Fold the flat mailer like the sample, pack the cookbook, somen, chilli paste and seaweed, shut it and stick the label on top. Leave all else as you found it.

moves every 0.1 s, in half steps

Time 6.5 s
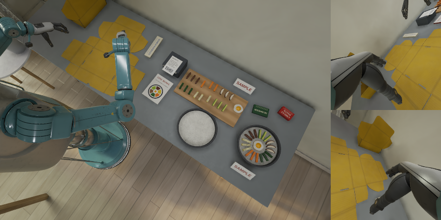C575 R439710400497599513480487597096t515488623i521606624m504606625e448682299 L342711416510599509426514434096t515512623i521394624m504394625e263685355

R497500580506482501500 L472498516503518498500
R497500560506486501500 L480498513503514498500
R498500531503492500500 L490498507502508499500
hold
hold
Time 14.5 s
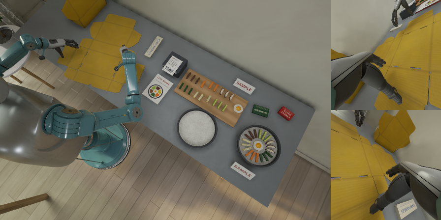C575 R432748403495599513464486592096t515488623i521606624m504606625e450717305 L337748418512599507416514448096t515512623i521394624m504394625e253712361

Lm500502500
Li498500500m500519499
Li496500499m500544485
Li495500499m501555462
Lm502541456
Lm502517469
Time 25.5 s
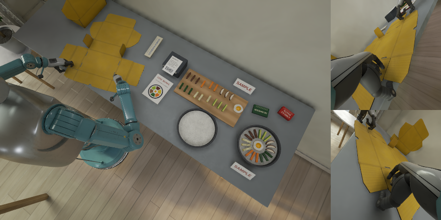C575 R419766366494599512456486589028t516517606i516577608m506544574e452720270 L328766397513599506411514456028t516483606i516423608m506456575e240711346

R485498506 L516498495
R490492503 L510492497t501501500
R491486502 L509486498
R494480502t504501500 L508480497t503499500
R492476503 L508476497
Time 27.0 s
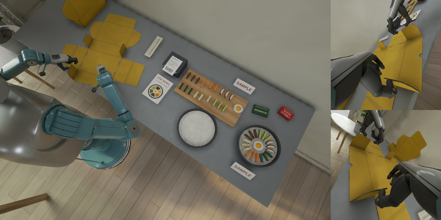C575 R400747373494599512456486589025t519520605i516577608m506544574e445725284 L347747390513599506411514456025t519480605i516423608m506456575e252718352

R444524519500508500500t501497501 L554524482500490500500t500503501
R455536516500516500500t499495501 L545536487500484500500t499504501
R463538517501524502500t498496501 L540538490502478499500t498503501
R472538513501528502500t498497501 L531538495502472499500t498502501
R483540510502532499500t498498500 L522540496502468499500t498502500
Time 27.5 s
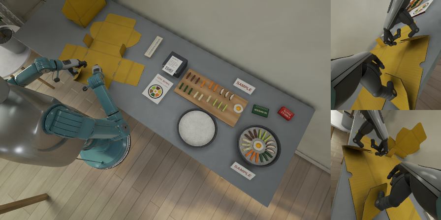C575 R390756377495599513473486595030t518516607i516577608m506544574e431732286 L358756388511599508421514440029t517484607i516423608m506456575e266728346

R490542507502532499500t498499500 L513540500502468499500
R496540505502530499500 L504540502500470500500t499501500
R501534502500526500500t499500499 L498536504500474500500t499500500
R504528499500518500500t499501499 L495528504500482500500
R503506500500502500500t499501499 L498506501500498500500
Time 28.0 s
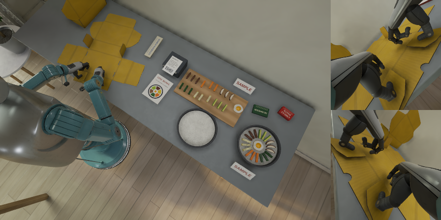C575 R389764377499599514495486599029t516517607i516577608m506544574e419736281 L358764388510599510436514425029t516484607i516423608m506456575e272733336

R497480500499484498500 L503480498501516502500
R506452498500470500500 L496452501503530500500
R523430488501462502500 L475430503502536499500
R546438478500460500500 L451438511500540500500t500499500
R564460472500460500500 L431460518498540501500
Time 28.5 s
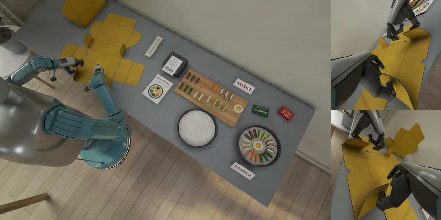C575 R396752374495599513467486593028t516517607i516577608m506544574e434731285 L352752389511599508417514446029t516483607i516423608m506456575e263726346

R559480476500470500500 L439480518499530498500
R532490486 L467490509499514498500
L491498502
hold
hold
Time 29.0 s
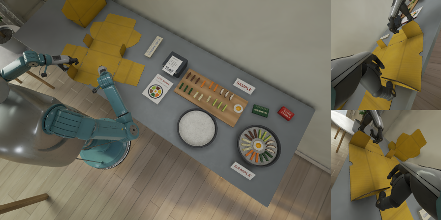C575 R402750372494599513458486590028t516517607i516577608m506544574e445726282 L345750391513599506412514454028t516483607i516423608m506456575e252719350

hold
hold
hold
R541498492500498500500 L461498519500502500500
R581498485500496500500 L427498539500504500500
R601500492 L417500556
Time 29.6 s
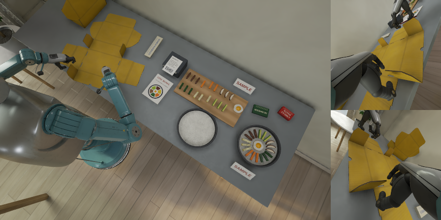C575 R410750370494599512457486589028t516517607i516577608m506544574e450722279 L338749395513599506412514455028t516483607i516423608m506456575e246714351

R599502509 L428504568
R597506527 L441506581
R594510540 L451508589
R591510545 L456510592
R589512546e509492538 L458514591
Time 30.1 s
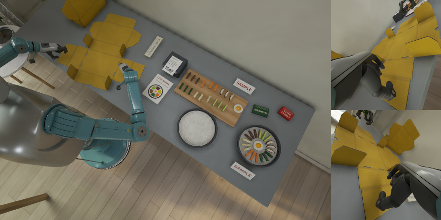C575 R435751378493599512456486589028t516517607i516577608m506544574e460713281 L322751416513599506411514456028t516483607i516423608m506456575e241705356

R583524545 L462526586
R573540541 L469538575
R549550529 L480548554
R526554518 L491554532
R509548508 L497550512
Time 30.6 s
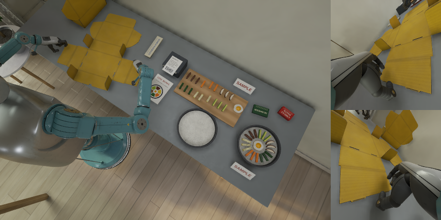C575 R450761387493599512456486589028t516517607i516577608m506544574e458714290 L316761432513599506411514456028t516483607i516423608m506456575e248708362

R500538503 L501538502
R491522502 L509522496
R485508504 L515506494
R488496504 L511494494
R490488503t501500500 L508488497
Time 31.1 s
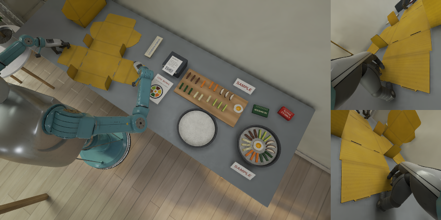C575 R449766387494599512456486589029t514516607i516577608m506544574e456716291 L317766432512599506411514456029t514484607i516423608m506456575e251710362

R492482503t503501500 L508482497
R491478502 L508478497t503499499
R490472503t504501500 L510474497
R486468505t505501499 L514468495t505499499
R482464506t505502499 L520464493t505498498
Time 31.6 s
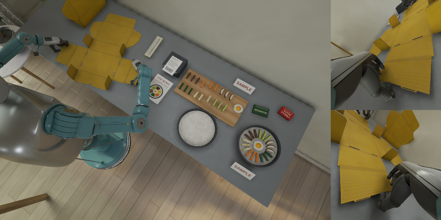C575 R448760388494599512456486589030t513516607i516577608m506544574e458715291 L318760432512599507411514456030t513484607i516423608m506456575e249708362

R476462508t506502499 L523462491
R470462510t506502499 L529462489t506498499
R464466512t506502499 L535466487
R458470514 L541470485
R460478513t505502499 L539480486
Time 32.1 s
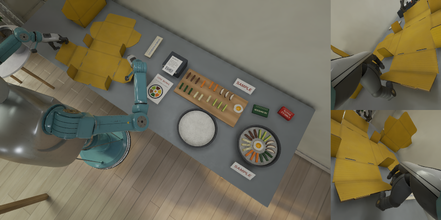C575 R442750390495599512456486589028t516517606i516577608m506544574e459713293 L324750430512599507411514456027t516482606i516423608m506456575e249706364

R487502502t504501499 L511502494
R518524491 L479524505
R535540487t502499500 L463540510t503502500
R535544487t502498500 L466544511
R526528488 L473528507t502502500
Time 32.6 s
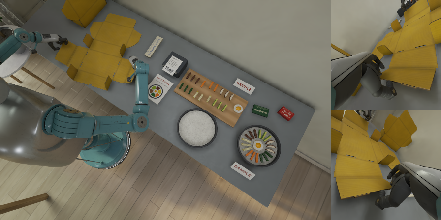C575 R446754389494599512456486589027t518519606i516577608m506544574e459713292 L320754431512599506411514456028t517482606i516423608m506456575e248707363

R519504489t501498500 L480502503t502502500
R517468475493510498500 L470468490498492507500t500501500
R519446459486518495500t497499501 L459446478494482512500t498501500
R519450451485524494500t497499500 L454450475491474514500t497500500
R520468450484528495500 L454468475489472516500
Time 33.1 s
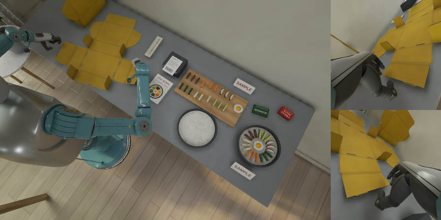C575 R451747381498600506466494594028t517517607i516577608m506544574e464709285 L311747428505600503416506446029t517483607i516423608m506456575e241700361

R521482452482530496500t499500500 L454482475488470514500
R523488453483530498500 L454488475490470513500
R519490459486526498500 L459490478491474512500
R515492466488520497500 L468494484492480509500
R507496482 L482496493
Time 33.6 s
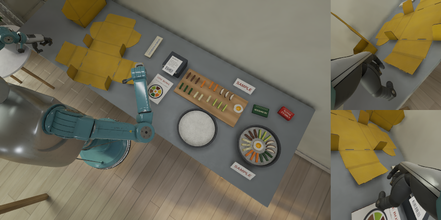C575 R457744369500600492489508599028t516517607i516577608m506544574e467704278 L300744422495600494432492428029t516483607i516423608m506456575e233693357

hold
R500500500 L499500498
R500500500500500500500
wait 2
Lt500500501i500499502
Lt501504508i500493510m499499511
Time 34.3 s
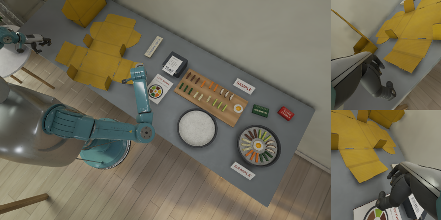C575 R457744368501600491491509599028t516517607i516577608m506544574e468703278 L299744421495600494432492427029t516483607i516423608m506456575e233693357

Lt503513515i501483516m498490531
Lt499523515i503478513m498462546
Lt498523508i505484506m499441537
Lt498515502m500456518
Lt499506500i502495500m500475502
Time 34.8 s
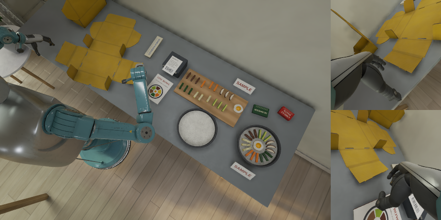C575 R457744368501600491490509599028t516517607i516577608m506544574e468703278 L299744421495600494432492427093t516510624i520398625m504405626e233693357

Lt499503499m500489499
hold
Lm500496500
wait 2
Ri500501501
Rt501496507i500506509m500501509
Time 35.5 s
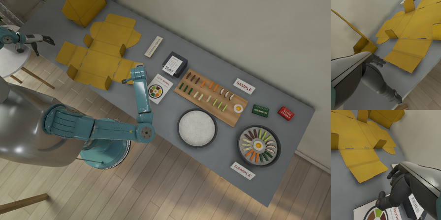C575 R457744368501600491490509599029t516517607i516577608m506544574e468703278 L299744421495600494432492427096t515512623i521394624m504394625e233693357

Rt502487515i501517516m498512533
Rt499478516i502521515m498533546
Rt498476509i505519506m498554538
Rt501484501m500548518
Rt499493499i503504499m500530503
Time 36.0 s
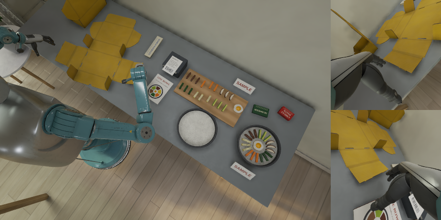C575 R457744368501600491490509599092t516491624i520602625m504593626e468703278 L299744421495600494432492427096t515512623i521394624m504394625e233693357

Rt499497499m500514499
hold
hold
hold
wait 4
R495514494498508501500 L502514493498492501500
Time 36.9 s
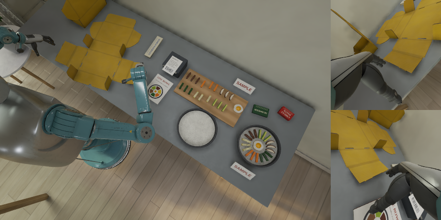C575 R457744368501600491490509599096t515488623i521606624m504607625e468703278 L299744421495600494432492427096t515512623i521394624m504394625e233693357

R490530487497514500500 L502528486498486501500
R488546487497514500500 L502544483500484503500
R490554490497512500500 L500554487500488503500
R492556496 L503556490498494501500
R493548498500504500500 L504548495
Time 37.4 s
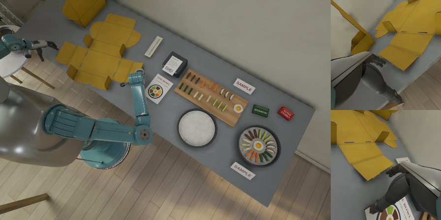C575 R455755366500599489501511599096t515488623i521606624m504607625e464708275 L299755418494599492440489420096t515512623i521394624m504394625e234698355

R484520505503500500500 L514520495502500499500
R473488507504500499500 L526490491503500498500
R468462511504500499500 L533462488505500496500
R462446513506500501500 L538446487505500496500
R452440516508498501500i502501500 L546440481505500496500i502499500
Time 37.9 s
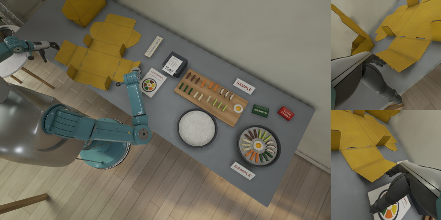C575 R448751368500600493502507600096t515488623i520605624m504607625e463710277 L306751416496600495441493420096t515512623i519395624m504394625e236700355

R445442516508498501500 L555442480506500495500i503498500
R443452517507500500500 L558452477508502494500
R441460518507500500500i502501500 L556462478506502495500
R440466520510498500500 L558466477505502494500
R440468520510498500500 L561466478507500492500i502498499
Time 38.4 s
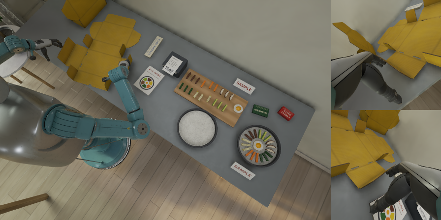C575 R433739372500600501501499600096t515488623i521605624m504607625e460714284 L320739411500600501441501420096t515513623i521396625m504394625e241704358

R446470518507500500500 L555468480506500495500i502497499
R452470516506500501500i502501499 L549472481
R444472519501498502500 L554474482
R433476524497498500500 L568476477498502501500i502496499
R423484530493500500500i502501500 L578484474495502504500i501497499
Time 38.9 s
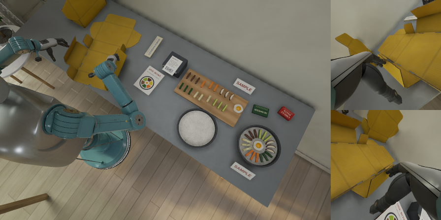C575 R418732377500600504501496600096t515488623i522606624m504607625e453718297 L335732405502600503441504420096t515513623i522394624m504394625e254710365

R418494531491500502500 L584494472494500505500
R415508530490498500500 L585508474492500506500
R427516526492498499500 L575514477492500506500
R474506509 L524506492497500502500i500501500
R529490489501500502500i500499499 L472490509502500499500
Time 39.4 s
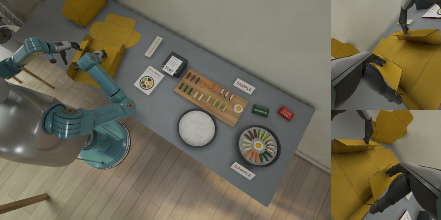C575 R401732383500600497501503600096t515488623i523607624m504607625e441720312 L353732400498600498441497419096t515513623i522392623m504394625e274715371

R556482478506500501500i499498500 L441482518502502496500
R562484476506500501500i499497500 L438484521502502496500
R563494478504500499500i499494502 L437494522503500498500i499501501e429476485
R565504477503500500500i499492503 L434502522505500496500i499502501
R565508477504500499500i499491503 L434508522
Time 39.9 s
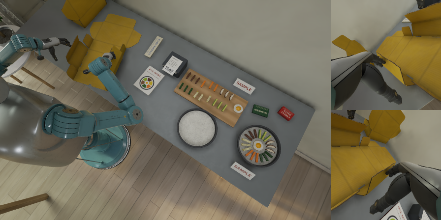C575 R417730378500600501501499600096t515488623i521601625m504607625e452718300 L337730405501600501440502420096t515513623i521393624m504394625e257710367

R565510477504500499500 L434510522503500498500
R568516477i500499500 L435516523i500501500
R568520477i500508498 L432522523
R567524476i500510498 L432524523i500499500
R561516478 L438516521
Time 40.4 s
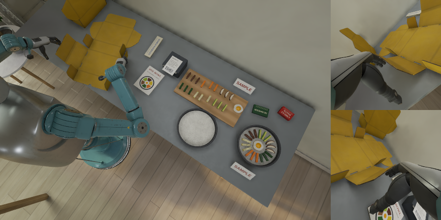C575 R434734372500600503501497600096t515488623i521603625m504607625e460713283 L319734411502600503440503420096t515513623i521395624m504394625e240702358

R538480487i500503499 L462480513
R510442497 L489442506
R497428502 L503428500
R497440502 L506440498
R498466501 L503466498
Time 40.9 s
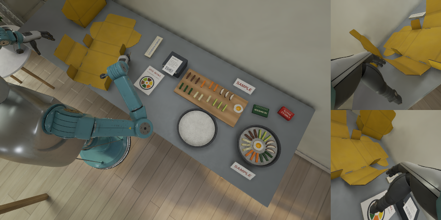C575 R439722371500600503501497600096t515488623i521606624m504607625e465707285 L315723412502600503440504420096t515513623i521394624m504394625e237695360

R498488501 L502488499
hold
hold
hold
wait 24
R493498508500490500500 L504500495498508501500t500490502i500504501m500504500
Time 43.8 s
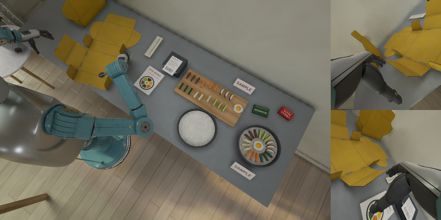C575 R438721371500600503501497600096t515488623i521606624m504607625e465707286 L315721412502600503440503420096t515513623i521394624m504394625e237695361

R486498518500480500500 L509502488498516501500t500484502i500510501m500510500
R479498525500470500500 L514506482497522502500t500484501i500513501m500512500
R474498529501466502500 L516508478497526502500t500488500i500512500m500512500
R473498530501464502500 L516506478497528502500t500490500i500511500m500512500
R474496532500464500500 L516506478494530502500t500487500i500511500m500512500
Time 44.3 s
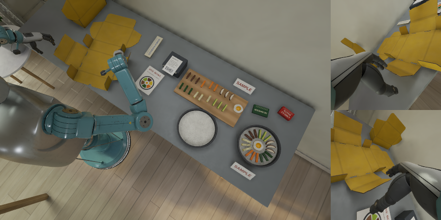C575 R433720377499600503475497597096t515488623i521606624m504607625e464706293 L319722408500600500426500433067t515492625i521411625m504410625e237695362

R474496532500464500500 L516506478494530502500t500493500i500512500m500512500
R474498529500464500500 L516508478496528501500t500496500i500511500m500511500
R473498527500464500500 L516506478497528502500t500498500i500505500m500505500
R471498529501464502500 L516506478495528504500t500497500i500503500m500504500
R471502529501464502500 L516508478495528504500t500497500
